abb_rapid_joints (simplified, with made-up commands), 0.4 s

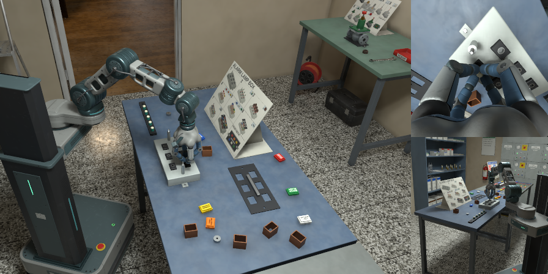R joints 87 15 40 77 0 63 -133, -22 -622 76, 0 0 -100, 85 52 0, 9, tips 0 -13 156, 14 0 156, 0 15 157, -14 0 156. Torso joints 594. Base. Camera -1127 -929 1045, 78 17 -60, 23 -97 3
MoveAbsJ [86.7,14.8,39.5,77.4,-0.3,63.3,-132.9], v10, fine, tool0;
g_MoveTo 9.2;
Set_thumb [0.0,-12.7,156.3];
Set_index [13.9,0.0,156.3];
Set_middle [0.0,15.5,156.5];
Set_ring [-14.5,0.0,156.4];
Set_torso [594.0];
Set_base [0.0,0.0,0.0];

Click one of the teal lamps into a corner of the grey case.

MoveAbsJ [86.4,14.7,39.5,77.7,-0.1,62.9,-132.7], v10, fine, tool0;
g_MoveTo 0.0;
Set_thumb [0.0,-0.3,149.6];
Set_index [-2.6,0.0,146.5];
Set_middle [2.0,-5.5,144.5];
Set_ring [4.3,0.0,145.6];
